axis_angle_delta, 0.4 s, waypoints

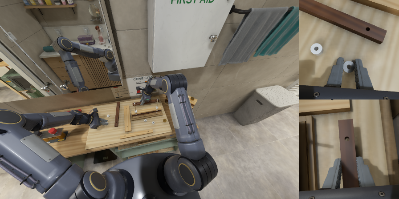R 605 -58 54, 1 42 -91, 100 0 1, 25. L 479 244 30, 15 -55 -82, -96 -26 0, 19. Base. Camera 50 -15 743, 63 -13 -76, -20 -98 0

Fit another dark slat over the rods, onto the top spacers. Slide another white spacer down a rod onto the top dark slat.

right position: -5.2 4.0 6.1; rotation: 0.03 0.05 -1.00 4.5; gripper: 1.7
left position: 0.0 0.1 -0.1; rotation: 0.96 -0.29 0.03 0.1; gripper: 1.1
base: 0.0 0.0 0.0
